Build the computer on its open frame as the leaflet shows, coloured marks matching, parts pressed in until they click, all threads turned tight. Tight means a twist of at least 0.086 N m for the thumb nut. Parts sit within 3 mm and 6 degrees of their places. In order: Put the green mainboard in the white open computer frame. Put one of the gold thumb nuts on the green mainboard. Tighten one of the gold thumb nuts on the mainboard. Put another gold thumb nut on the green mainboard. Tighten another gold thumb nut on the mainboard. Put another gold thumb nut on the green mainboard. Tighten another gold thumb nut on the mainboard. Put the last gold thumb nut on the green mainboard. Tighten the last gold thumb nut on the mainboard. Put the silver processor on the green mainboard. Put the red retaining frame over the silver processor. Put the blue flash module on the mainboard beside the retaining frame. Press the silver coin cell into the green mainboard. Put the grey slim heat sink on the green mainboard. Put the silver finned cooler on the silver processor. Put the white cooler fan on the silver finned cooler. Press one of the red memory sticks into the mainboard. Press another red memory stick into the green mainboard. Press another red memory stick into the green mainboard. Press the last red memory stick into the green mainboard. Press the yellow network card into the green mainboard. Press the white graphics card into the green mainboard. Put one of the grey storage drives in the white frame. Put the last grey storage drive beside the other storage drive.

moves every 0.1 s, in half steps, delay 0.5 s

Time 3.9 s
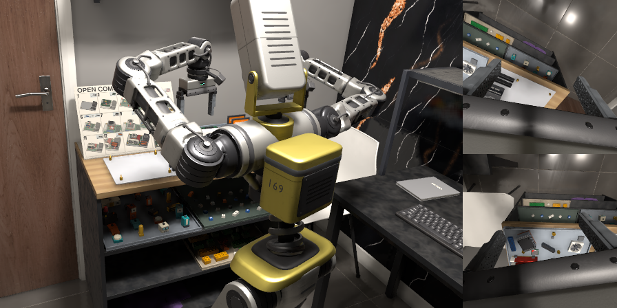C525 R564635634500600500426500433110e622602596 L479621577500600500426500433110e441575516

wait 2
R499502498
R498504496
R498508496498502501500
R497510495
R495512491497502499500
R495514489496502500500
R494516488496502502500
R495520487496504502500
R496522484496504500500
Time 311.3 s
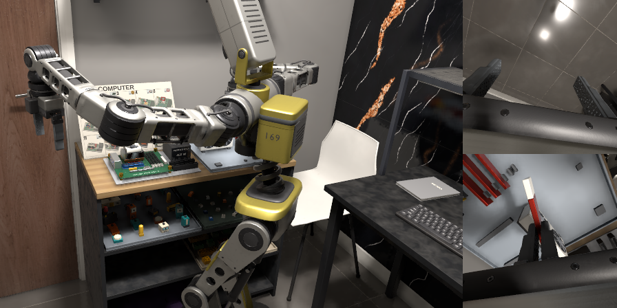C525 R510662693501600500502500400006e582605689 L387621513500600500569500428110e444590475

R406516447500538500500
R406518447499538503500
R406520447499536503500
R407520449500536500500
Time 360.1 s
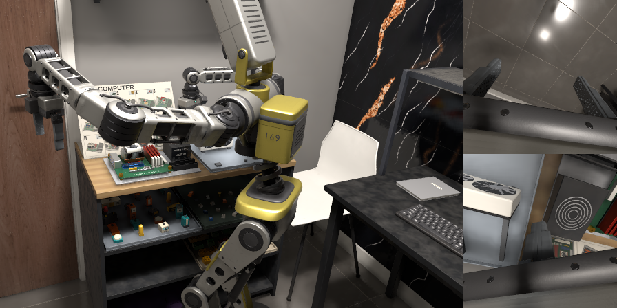C525 R468668683499600501446500416011e539612700 L387621513500600500569500428110e444590475

R574516575500464500500
R574520575500464500500
R573520573502464499500
R573522573502464499500
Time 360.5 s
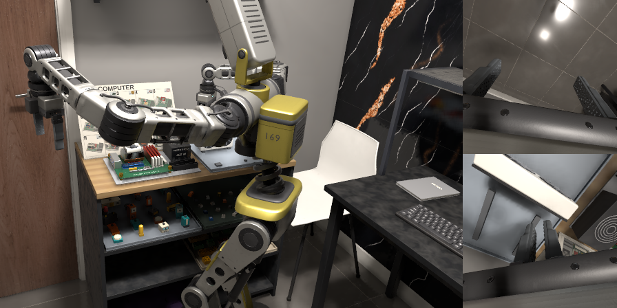C525 R485668700499600500471500404013e557609699 L387621513500600500569500428110e444590475

R573522573500464500500
R573522573500464500503
R569526570502466499500
R565528566502468499500
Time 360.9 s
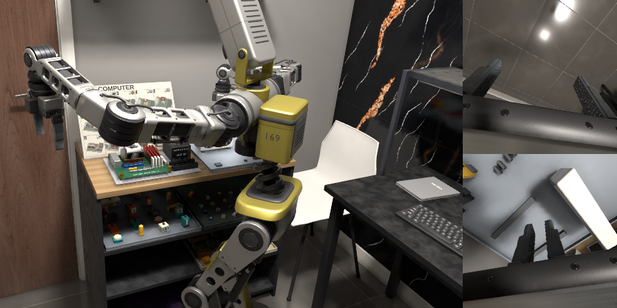C525 R501671716499600500499500400017e570606695 L387621513500600500569500428110e444590475

R550524551500474500500
R536516535500482500500
R519508520502490499500
hold
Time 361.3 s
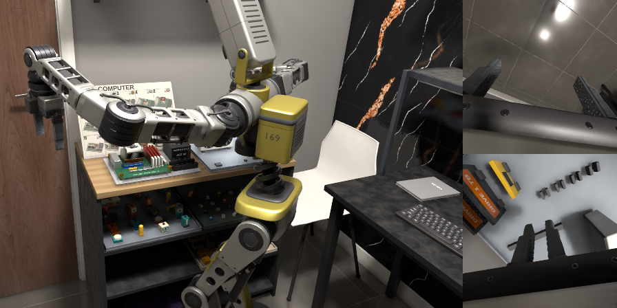C525 R517676733499600500526500403020e576604693 L387621513500600500569500428110e444590475

R500500500
hold
R500502500
R500516500
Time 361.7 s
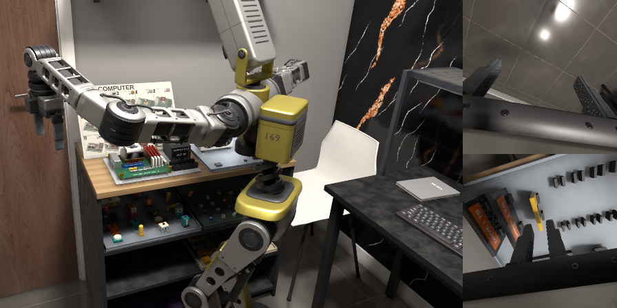C525 R529681744499600500544500410020e575605693 L387621513500600500569500428110e444590475

R500532500499502498500
R500536500
R499532498
R500528500
R500526500
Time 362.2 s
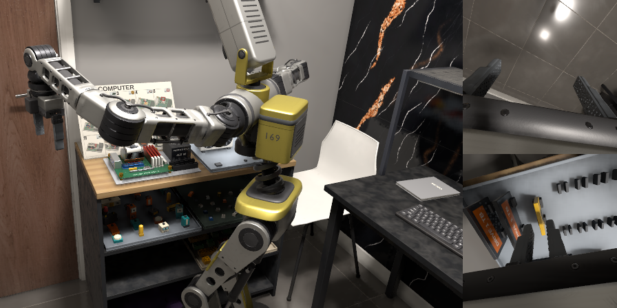C525 R530681745500600500545501411020e575605693 L387621513500600500569500428110e444590475

R500516500
hold
hold
R500498500500500500480
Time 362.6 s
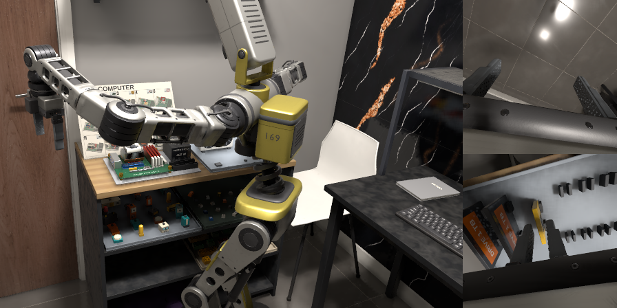C525 R530688745500600500544500410020e573606694 L387621513500600500569500428110e444590475

R500500500
R500500500
hold
R500496500
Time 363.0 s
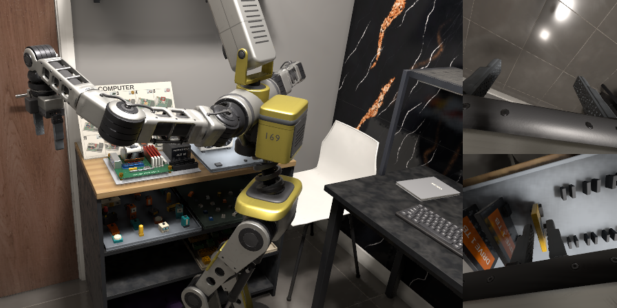C525 R530692745500600500544500410020e572607695 L387621513500600500569500428110e444590475

R499478498
R495460494
R489454483
R482456473
